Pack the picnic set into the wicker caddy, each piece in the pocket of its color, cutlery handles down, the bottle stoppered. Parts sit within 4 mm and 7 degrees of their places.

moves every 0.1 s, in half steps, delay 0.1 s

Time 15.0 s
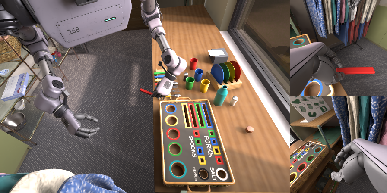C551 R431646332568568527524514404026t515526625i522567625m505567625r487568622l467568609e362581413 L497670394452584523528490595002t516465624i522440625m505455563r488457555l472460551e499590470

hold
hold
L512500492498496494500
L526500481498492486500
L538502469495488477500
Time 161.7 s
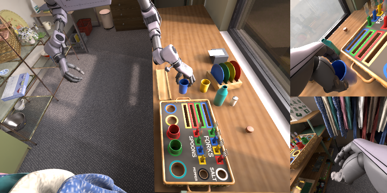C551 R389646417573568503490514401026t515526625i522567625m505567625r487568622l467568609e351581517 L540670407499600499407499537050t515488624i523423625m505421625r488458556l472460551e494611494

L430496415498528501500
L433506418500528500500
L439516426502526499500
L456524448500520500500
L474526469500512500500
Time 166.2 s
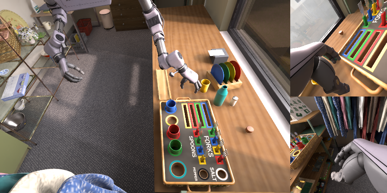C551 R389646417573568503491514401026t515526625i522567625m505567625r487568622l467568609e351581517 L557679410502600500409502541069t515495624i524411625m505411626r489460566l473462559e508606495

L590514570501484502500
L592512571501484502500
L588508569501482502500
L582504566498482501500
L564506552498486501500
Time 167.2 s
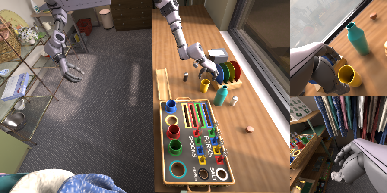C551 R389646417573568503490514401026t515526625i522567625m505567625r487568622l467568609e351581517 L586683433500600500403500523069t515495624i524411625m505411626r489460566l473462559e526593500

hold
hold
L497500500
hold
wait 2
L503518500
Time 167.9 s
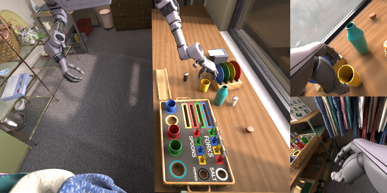C551 R389646417573568503490514401026t515526625i522567625m505567625r487568622l467568609e351581517 L586683433500600500403500523069t515495624i524411625m505411626r489460566l473462559e526593500

L504536502
L501546502
L501542502
L500540500
L500534500
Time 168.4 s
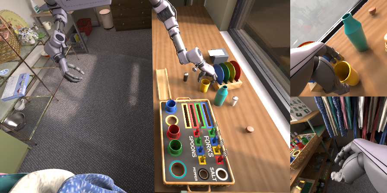C551 R389646417573568503490514401026t515526625i522567625m505567625r487568622l467568609e351581517 L586693433500600500403500523069t515495624i524411625m505411626r489460566l473462559e521600493

L497522500
L500506500
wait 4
L501500502
hold
hold
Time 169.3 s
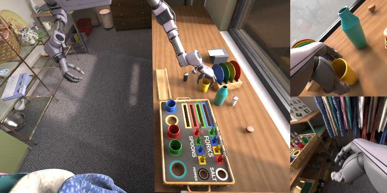C551 R389646417573568503490514401026t515526625i522567625m505567625r487568622l467568609e351581517 L586695433500600500403500523069t515495624i524411625m505411626r489460566l473462559e520601492

hold
L501500494
L500500490t500498500i500502500m500502500
L498500491t500495500i500505500m500505500
hold
Lt500495500i500505500m500505500
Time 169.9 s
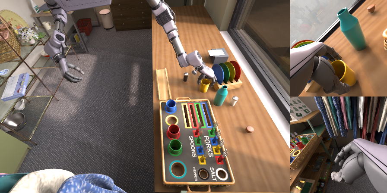C551 R389646417573568503490514401026t515526625i522567625m505567625r487568622l467568609e351581517 L586695432500600500403500523063t515492624i524414625m505414626r489460566l473462559e519602490

Lt500496500i500505500m500505500
Lt500496500i500505500m500505500
Lt500501500i500505500m500501500
Li500505500
Li500505500
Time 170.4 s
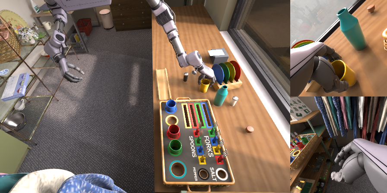C551 R389646417573568503490514401026t515526625i522567625m505567625r487568622l467568609e351581517 L586695432500600500403500523055t515490624i523421625m505418626r489460566l473462559e519602491

Lt501495500i500501500m500503499
Lt501488500i500502500m500505499r500500498l500500498
Lt501483498i500505499m500507498r500500497
L500496500r500500497l500500497
L500484500t501485498i499508499m500509498r500500497
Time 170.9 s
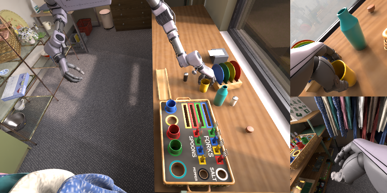C551 R389646417573568503490514401026t515526625i522567625m505567625r487568622l467568609e351581517 L586695432500600500403500523051t515487624i523422625m505419625r489460564l473462558e519601491

L499466498r500500497l500500498
L489448488500502500500r500500497l500500498
L472436473502506499500
L454436452503510498500r500499497l500499498
L440442435503514498500
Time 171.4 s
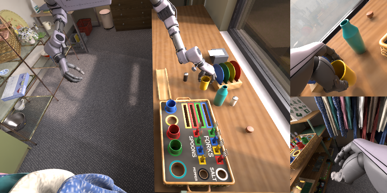C551 R389646417573568503491514401026t515526625i522567625m505567625r487568622l467568609e351581517 L582684428501600501403501525051t515487624i523423625m505420625r489460560l473462554e523596498

L435448421502514496500r500499498l500499498
L437452417500514497500
L441456412499514498500t500485498r500499498l500499498
L442460411496512498500
L443466408494512499500
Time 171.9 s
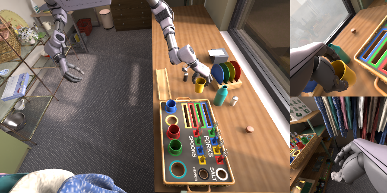C551 R389646417573568503490514401026t515526625i522567625m505567625r487568622l467568609e351581517 L566671408504600501407503537051t515487624i523423625m505420625r488458556l472460552e515604491

L442472406493512500500
L440482407494512502500
L437490410495512504500
L431496412497512502500
L424502417497512502500
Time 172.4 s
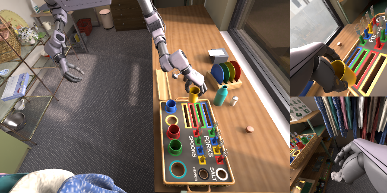C551 R389646417573569502490514401026t515526625i522567625m505567625r487568622l467568609e351581517 L550666383503600496412504547051t514488624i523423625m505420625r488458556l472460551e500613473

L416510423500514503500
L411516429501516504500
L411522442504514505500
L416528456505512504500
L437530473504510502500
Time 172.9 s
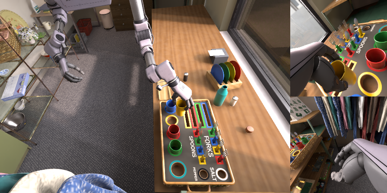C551 R389646417573569502490514401026t515526625i522567625m505567625r487568622l467568609e351581517 L528669365499600497418501557051t514488624i523423625m505420625r488458556l472460551e481616458

L460530487503506500500
L485520496t502485499r500499500
hold
hold
hold
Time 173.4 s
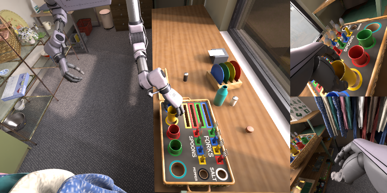C551 R389646417573568503490514401026t515526625i522567625m505567625r487568622l467568609e351581517 L521674363499600499420500560051t515488624i523423625m505420625r488457556l472460551e477616455

L499512498500500497500
L495528496498502494500
L496544498
L498552501500500497500
L503544500
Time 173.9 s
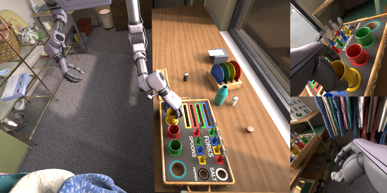C551 R389646417573568503490514401026t515526625i522567625m505567625r487568622l467568609e351581517 L520681362502600498421502561051t515488625i523423625m505420625r488457556l472460551e477616454

L499532498
L500516500
Lt501488499i500505499m500506499
Lt500496500i500502500m500502500
Lt500501500i500499500m500499500
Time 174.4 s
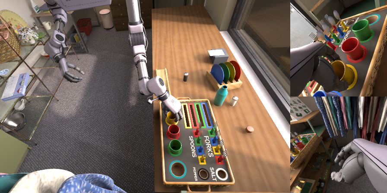C551 R389646417573568503490514401026t515526625i522567625m505567625r487568622l467568609e351581517 L520687362502600499420503560052t515488625i523423625m505420625r488457556l472460551e477616453

hold
Li500499500m500499500
Lt500501500i500499500m500499500
Lt500503500i500497500m500497500
Lt500506500i501492500m500494500r500501503l500501502
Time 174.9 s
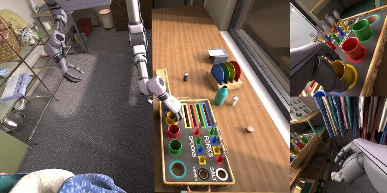C551 R389646417573568503490514401026t515526625i522567625m505567625r487568622l467568609e351581517 L520687362502600499420503560055t515490625i523421625m505418625r488457556l472460551e477616453

Lt500504500i501492500r500502506l500501504
Lm500497500r500503507l500501505
Lr500502506l500501505
Lr500501504l500501504
Lt500499500
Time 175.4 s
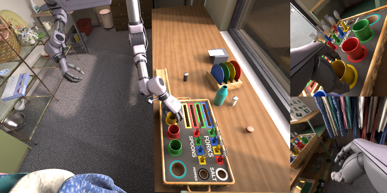C551 R389646417573568503490514401026t515526625i522567625m505567625r487568622l467568609e351581517 L520687362502600499420503560067t515495625i524412625m505412625r489460564l473462557e477616453

Lr500500502
L500496500l500500501
L500478500
L503462500i500502500m500502500
L512452506500496500500t500496500i500505500m500505500
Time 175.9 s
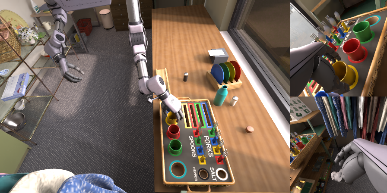C551 R389646417573568503490514401026t515526625i522567625m505567625r487568622l467568609e351581517 L521682362502600499420503560066t515494625i524413625m505413625r489460566l473462560e477616454

L526454518500492500500t500492500i499508500m500508500
L552464539499486498500t500490500i499510500m500510500
L574476554500482497500t500489500i499511500m500511500
L587484565500480497500t500490500i499511500m500511500
L590486565499480496500t500490500i499510500m500511500
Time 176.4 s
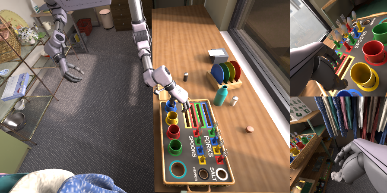C551 R389646417573568503491514401026t515526625i522567625m505567625r487568622l467568609e351581517 L535674373504600499413504550037t515480625i523428626m505428625r489460566l473462560e486616463

L587488565499480496500t500490500i499510500m500511500
L588486566499480496500t500490500i499506500m500505500
L587486565499482496500t500495500i500504500m500504500
L588488566499482496500t500499499
L588488566501484494500t501495498i500504499m500504499r500500499l500500499
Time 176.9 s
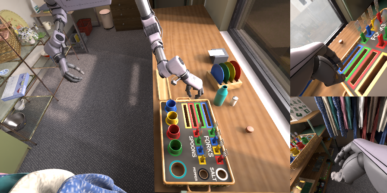C551 R389646417573568503491514401026t515526625i522567625m505567625r487568622l467568609e351581517 L555671388507600498407507536016t515469625i522438626m505438626r489460566l473462560e500613473

L588486566501484494500t500498500i500501500m500501500r500499500l500501500
L585488566501484494500r500499500l500500501
L588490566501484494500m500499500r500500501l500500501
L586492568502486496500
L586492568500486497500
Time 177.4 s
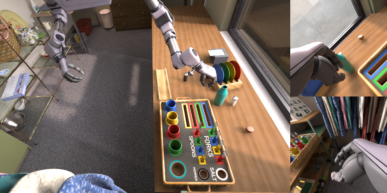C551 R389646417573568503491514401026t515526625i522567625m505567625r487568622l467568609e351581517 L580668407512599500403511521013t515467625i522439626m505439625r489460567l473462560e521602486

L585494569500484497500r500500499
L586494570502484496500
L582494568501484494500
L583494570499482496500
L582496571499480496500
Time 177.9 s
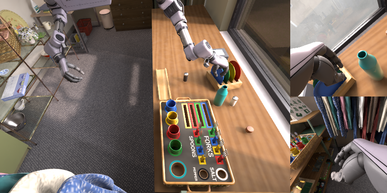C551 R389646417573568503491514401026t515526625i522567625m505567625r487568622l467568609e351581517 L601667424514599502401514508013t515467625i522439626m505439625r489460566l473462560e532592492

L580494572499480496500
L578494576499480496500
L576492578499480496500
L570494575498480494500
L563498570498482494500
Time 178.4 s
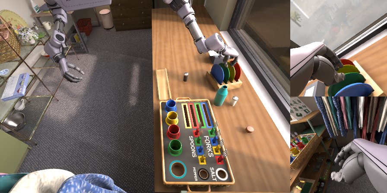C551 R389646417573568503491514401026t515526625i522567625m505567625r487568622l467568609e351581517 L623665445518598503402518488013t515467625i522439626m505439625r489460566l473462560e540582493

L547504555498486494500
L529508535499490496500
L510510517
L502504506
hold
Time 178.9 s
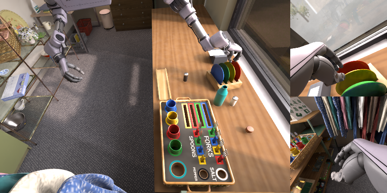C551 R389646417573568503490514401026t515526625i522567625m505567625r487568622l467568609e351581517 L630666454520598504404520481013t515467625i522439626m505439625r489460566l473462560e540583491

hold
L503516500500500503500
L506530501499500506500
L504536499
L503530500498498501500
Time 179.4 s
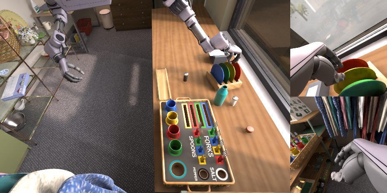C551 R389646417573568503490514401026t515526625i522567625m505567625r487568622l467568609e351581517 L631671454518598504403518481013t515467625i522439626m505439625r489460566l473462560e538587486

L504528502
L504524502500500500500
L503522500
L503520500
L500514500
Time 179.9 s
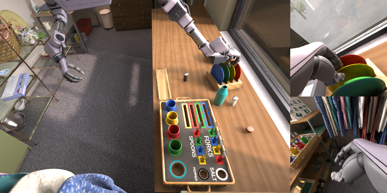C551 R389646417573568503490514401026t515526625i522567625m505567625r487568622l467568609e351581517 L632677454517598503403517481013t515467625i522439626m505439625r489460566l473462560e536592479

hold
hold
L500500500t500498500i500503500m500501500
Lt500494500i499506500m500505500
Li499506500
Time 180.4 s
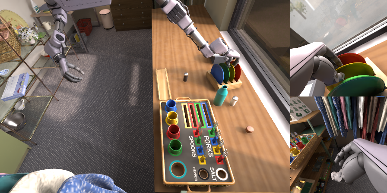C551 R389646417573568503490514401026t515526625i522567625m505567625r487568622l467568609e351581517 L632678454517598503403518481009t515465625i521441626m505441625r489460566l473462560e535593477

Lt500495500i499507500m500505500
Lt500495500i499506500m500505500
Lt500499500i500502499m500505500
Lt501494498i500506498m500502499l500500499
Lt502484494i499510496m500505496r500500498l500500498
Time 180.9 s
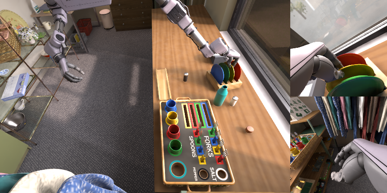C551 R389646417573568503490514401026t515526625i522567625m505567625r487568622l467568609e351581517 L632678454517598503404518480001t515463625i521446626m505446626r489460566l473462560e535593477

Lt503476490i499513495m500509494r500500497l500500497
Lt503476490i499515494m500510495r500500497
L500498500m500510495r500500497l500500498
L502490499500500503500r500500497l500500498
L503482500498500504500r500500497l500500498
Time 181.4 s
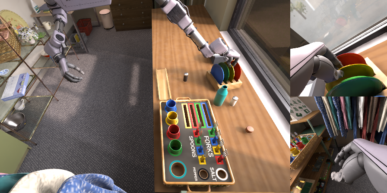C551 R389646417573568503490514401026t515526625i522567625m505567625r487568622l467568609e351581517 L632678454517599503403517480000t515460624i521446626m505446625r489460561l473462556e536593477

L503478500499500506500
L501476502499500508500r500499497l500500498
L500458500499500508500
L503438500499500508500r500499498l500499498
L502424496
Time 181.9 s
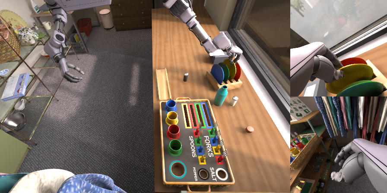C551 R389646417573568503491514401026t515526625i522567625m505567625r487568622l467568609e351581517 L632668454512599502403512480000t515460624i521446626m505446625r488459557l473462553e541583488

L504418485502500503500r500499499l500499498
L505416461509500496500
L508416434516500488500
L493418415516502485500r500499499l500499499
L478428411516502485500
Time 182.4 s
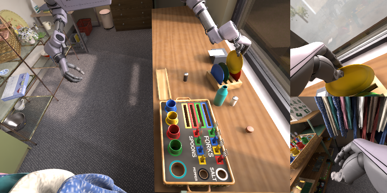C551 R389646417573568503490514401026t515526625i522567625m505567625r487568622l467568609e351581517 L633647443518598511404519482000t514460624i521447626m505446625r488457556l472461551e550570490

L456440413514502489500
L437456417511502494500
L422468421506502498500
L416478428504504502500
L408488434501506504500
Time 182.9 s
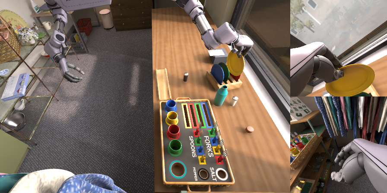C551 R389646417573569503490514401026t515526625i522567625m505567625r487568622l467568609e351581517 L616635422523596518404526486000t514460624i521447626m505446625r488457555l472460551e546579483

L403494438496506505500
L402504444493506508500
L402510444490506507500
L402516446489506508500
L399520446486506508500
